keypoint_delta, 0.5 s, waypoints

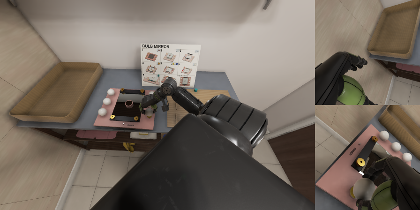R -51 546 331, 0 100 0, -100 0 0, 41, tips 15 18 124, 24 74 125, 7 74 125, -10 43 56, -22 42 51. L -488 171 40, 0 100 0, 69 0 -72, 96, tips 15 12 123, 21 -106 124, 4 -106 125, -13 -107 122, -28 -104 102. Base. Head -44 55. Camera 621, 0 82 57, 100 0 0

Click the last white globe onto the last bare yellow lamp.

R500526498486501500515501500t501521495i499489498m500488497r500500500l501499500 L500500500500500500500500500 E501500
